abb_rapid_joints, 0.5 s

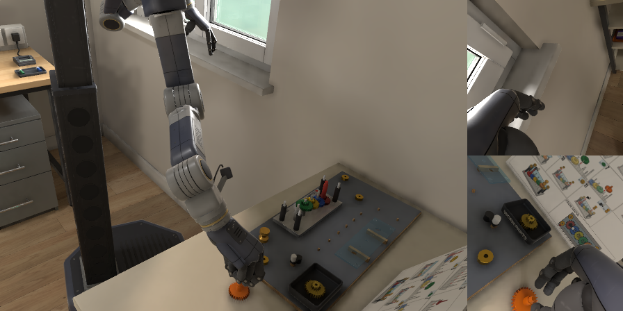R joints 77 23 32 65 21 -66 -65, 117 -674 55, 0 0 -100, 65 -76 0, 17, tips 15 31 124, 24 63 126, 7 62 125, -10 40 66, -22 39 60. L joints -92 -39 77 137 34 -93 20, 315 177 253, -16 6 -98, -93 34 17, 96, tips 15 12 123, 21 -106 124, 4 -106 125, -13 -107 122, -28 -104 102. Torso joints 733. Base. Camera -163 -1142 671, 39 76 -53, 91 -41 8
T_ROB_R: MoveAbsJ [76.6,23.2,32.0,64.6,21.3,-65.8,-65.0], vmax, fine, tool0;
T_ROB_R: g_MoveTo 16.5;
T_ROB_R: Set_thumb [15.2,30.8,124.4];
T_ROB_R: Set_index [23.8,62.7,125.6];
T_ROB_R: Set_middle [6.6,62.0,125.4];
T_ROB_R: Set_ring [-10.2,40.0,66.2];
T_ROB_R: Set_little [-21.6,39.1,59.7];
T_ROB_L: MoveAbsJ [-91.8,-38.8,77.4,136.7,34.1,-92.9,19.6], vmax, fine, tool0;
T_ROB_L: g_MoveTo 96.0;
T_ROB_L: Set_thumb [15.0,12.1,123.1];
T_ROB_L: Set_index [21.1,-105.7,124.2];
T_ROB_L: Set_middle [4.0,-106.2,125.3];
T_ROB_L: Set_ring [-12.5,-106.9,121.6];
T_ROB_L: Set_little [-28.1,-104.4,102.2];
Set_torso [732.5];
Set_base [0.0,0.0,0.0];

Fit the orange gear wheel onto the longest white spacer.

T_ROB_R: MoveAbsJ [76.8,23.1,32.1,61.7,21.8,-63.0,-66.5], vmax, fine, tool0;
T_ROB_R: g_MoveTo 16.1;
T_ROB_R: Set_thumb [15.4,30.8,124.4];
T_ROB_R: Set_index [23.8,62.3,124.8];
T_ROB_R: Set_middle [6.6,62.1,125.9];
T_ROB_R: Set_ring [-9.9,40.1,66.9];
T_ROB_R: Set_little [-21.0,38.8,60.4];
